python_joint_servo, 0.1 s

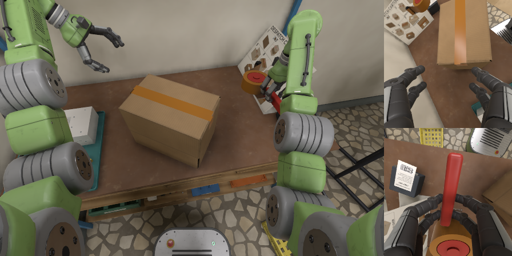R joints 12 30 66 19 66 -156 -56, 608 -313 249, -1 -1 -100, -36 93 -1, 16, tips 19 -14 146, 18 18 146, -18 12 145, -18 -20 147. L joints 22 65 42 4 100 -151 25, 667 283 380, 11 -56 -82, -84 38 -37, 90, tips 18 53 146, 18 -53 147, -18 -52 146, -18 53 147. Torso joints 670. Base. Head 0 55. Camera 108 0 746, 57 0 -82, 0 -100 0
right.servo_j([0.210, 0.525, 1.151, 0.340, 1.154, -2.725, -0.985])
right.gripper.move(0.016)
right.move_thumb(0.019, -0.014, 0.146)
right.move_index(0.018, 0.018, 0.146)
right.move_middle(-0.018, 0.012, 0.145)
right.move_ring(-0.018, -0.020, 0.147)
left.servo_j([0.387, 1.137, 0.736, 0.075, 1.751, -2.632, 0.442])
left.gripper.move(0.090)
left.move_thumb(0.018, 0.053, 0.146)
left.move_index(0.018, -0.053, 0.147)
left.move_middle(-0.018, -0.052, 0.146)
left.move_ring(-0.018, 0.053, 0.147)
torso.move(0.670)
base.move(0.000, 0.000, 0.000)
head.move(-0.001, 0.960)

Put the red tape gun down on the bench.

right.servo_j([0.217, 0.426, 1.087, 0.445, 1.012, -2.548, -1.137])
right.gripper.move(0.001)
right.move_thumb(0.018, 0.006, 0.137)
right.move_index(0.018, -0.015, 0.130)
right.move_middle(-0.019, -0.021, 0.121)
right.move_ring(-0.019, 0.015, 0.129)
left.servo_j([0.389, 0.974, 0.763, 0.181, 1.695, -2.573, 0.372])
left.move_index(0.018, -0.053, 0.146)
left.move_middle(-0.018, -0.053, 0.146)
left.move_ring(-0.018, 0.053, 0.146)
torso.move(0.668)
